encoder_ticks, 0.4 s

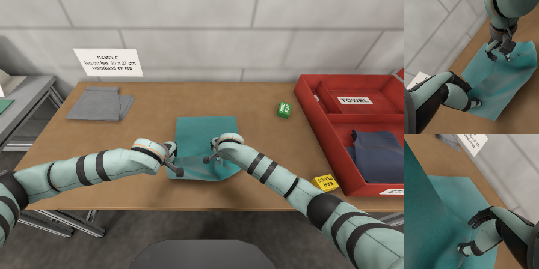R joints 34 18 -46 83 32 -75 64, 503 -55 835, 0 -1 -100, 98 21 -1, 44, tips 13 11 104, 18 67 105, 3 68 105. L joints 43 44 -61 122 51 -97 99, 408 100 934, 0 0 -100, -98 17 0, 0, tips 14 -30 105, 18 -43 106, 4 -37 104. Torso joints 342. Base. Head 0 49. Camera 91 1 1467, 63 0 -78, 0 -100 0
2440,2254,1528,2994,2415,1194,2773,44,13,11,104,18,67,105,3,68,105,2532,2546,1349,3436,2624,945,3173,0,14,-30,105,18,-43,106,4,-37,104,342,0,0,2048,2049,2601

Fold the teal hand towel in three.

2436,2245,1517,2963,2392,1230,2768,44,13,11,104,18,68,105,3,68,105,2532,2546,1349,3436,2623,945,3173,0,19,-73,79,15,-16,89,5,-25,96,342,0,0,2048,2050,2600
